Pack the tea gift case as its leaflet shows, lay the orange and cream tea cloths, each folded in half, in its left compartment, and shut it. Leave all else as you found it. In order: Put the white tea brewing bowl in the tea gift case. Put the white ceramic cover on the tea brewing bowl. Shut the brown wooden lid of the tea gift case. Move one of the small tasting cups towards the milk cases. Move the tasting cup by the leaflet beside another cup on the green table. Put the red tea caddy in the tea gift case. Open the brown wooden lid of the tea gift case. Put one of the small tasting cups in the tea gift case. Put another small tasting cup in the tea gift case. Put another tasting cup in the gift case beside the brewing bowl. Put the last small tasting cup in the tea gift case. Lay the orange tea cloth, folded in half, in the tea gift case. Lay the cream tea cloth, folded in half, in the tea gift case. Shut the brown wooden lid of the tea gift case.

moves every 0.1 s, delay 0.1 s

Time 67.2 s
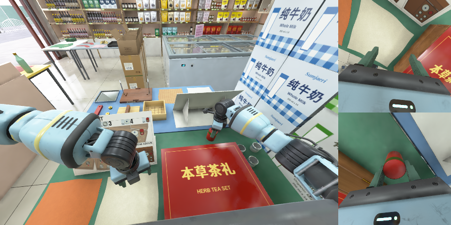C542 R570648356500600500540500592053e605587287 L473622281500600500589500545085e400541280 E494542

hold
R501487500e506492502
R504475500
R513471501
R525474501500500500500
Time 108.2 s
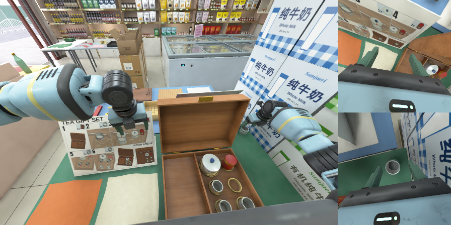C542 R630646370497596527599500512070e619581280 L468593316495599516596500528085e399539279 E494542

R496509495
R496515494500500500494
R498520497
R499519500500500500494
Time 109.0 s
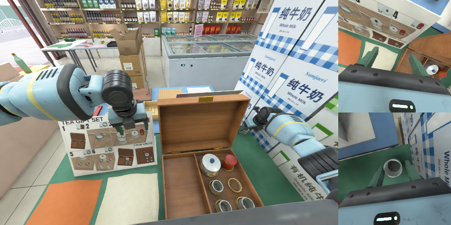C542 R629656368497596527599500512056e617585279 L468593316495599516596500528085e399539279 E494542

R500500500500500500494
R500500500500500500494
R500500500500500500494
hold
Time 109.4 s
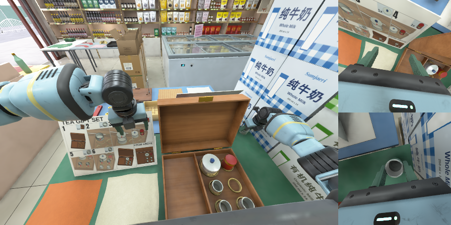C542 R629656369497596527599500512045e617585279 L468593316495599516596500528085e399539279 E494542

hold
R500500500500500500494
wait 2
R500487499
R500474496500501500500
R500468485500502500500e528490478
R499470471499503501500
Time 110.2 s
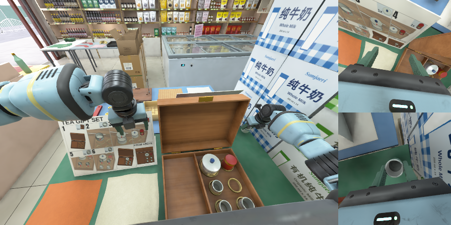C542 R629648367498596528599499511045e620584277 L468593316495599516596500528085e399539279 E494542

R499473461499505501500
R499475456500506501500
R498476453500505501500
R497476454499505501500
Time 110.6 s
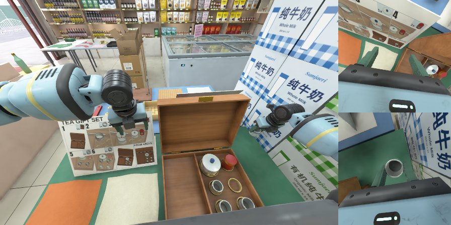C542 R629636350500596528600500503045e636578260 L468593316495599516596500528085e399538279 E494542

R497480462499504500500
R498485470499503500500
R499492484
R500498495
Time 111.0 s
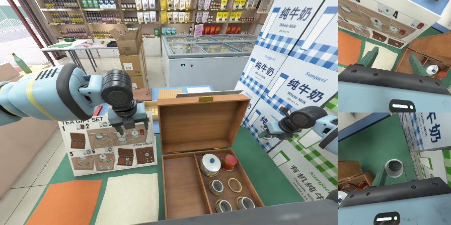C542 R629629336501596528600499497045e646564246 L468593316495599516596500528085e399539279 E494542

hold
hold
hold
B499502500
B498507500
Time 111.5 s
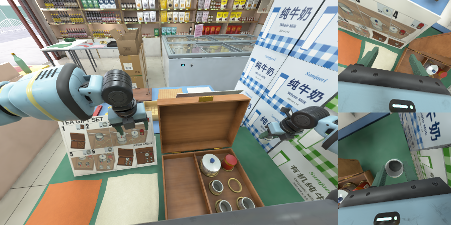C542 R629628335501596527600500497045e647562245 L468593316495599516596500528085e399538279 E494542

B496513500
B495518500
B494523500
B492527500
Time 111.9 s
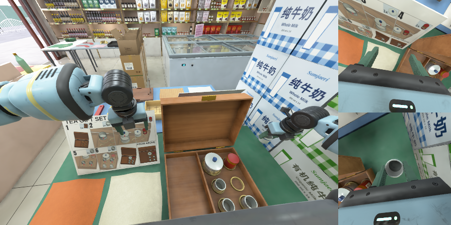C542 R629628335501596527600500497045e645562245 L468593316495599516596500528085e397538278 E494542

B491530500
B491532500
B490534500
R500500500 B490536500
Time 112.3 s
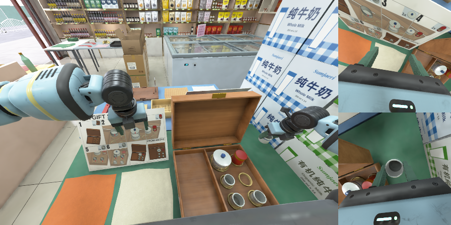C542 R629628335501596527600500497045e645562245 L468593316495599516596500528085e397538278 E494542

B490536500
B490535500
B491532500
B492530500
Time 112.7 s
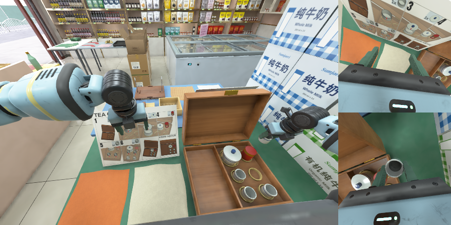C542 R629628335501596527600500497045e647562245 L468593316495599516596500528085e399538279 E494542

B492527500
B493523500
B495518500
B496513500
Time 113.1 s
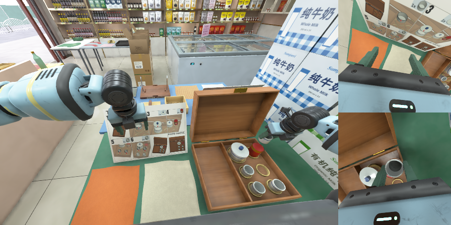C542 R629628335501596527600500497045e647562245 L468593316495599516596500528085e399539279 E494542

B498508500
hold
hold
hold
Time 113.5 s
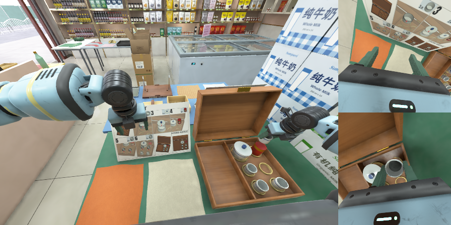C542 R629628335501596528600500497045e647562246 L468593316495599516596500528085e399538279 E494542

hold
hold
hold
hold
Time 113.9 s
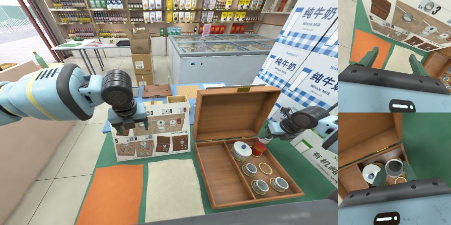C542 R629628335501596527600500497045e647562245 L468593316495599516596500528085e399538279 E494542

R500500498
R500501485500498500500
R499502470500497500500
R498506459500495500500
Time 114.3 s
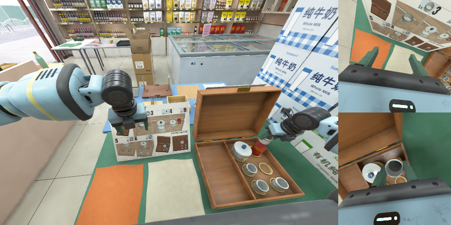C542 R629628332501596527600500498045e648559243 L468593316495599516596500528085e399538279 E494542

R498513454499494501500
R498524458499494501500
R497532466500494501500
R498533478500495500500
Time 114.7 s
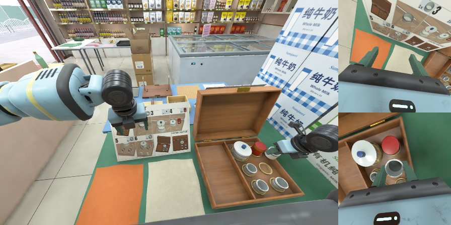C542 R629632316499596528600500505045e650539237 L468593316495599516596500528085e399539279 E494542

R499527489500497500500
R500516496
hold
hold
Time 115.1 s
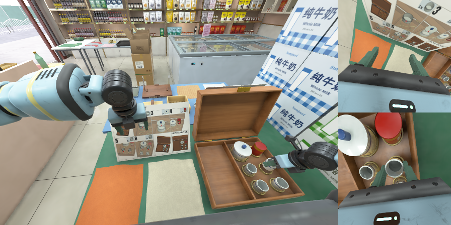C542 R628646308496596528599500512045e650541237 L468593316495599516596500528085e399538279 E494542

hold
R500505498
R501510496
R501513497
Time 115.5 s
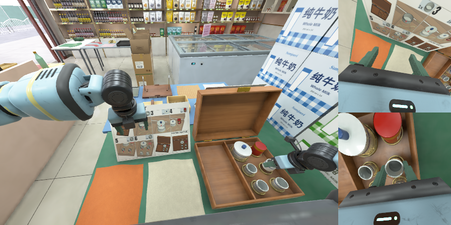C542 R629647307497596527599500512045e650542237 L468593316495599516596500528085e399538279 E494542

R500513500
R500511501
R500506500
R500503499
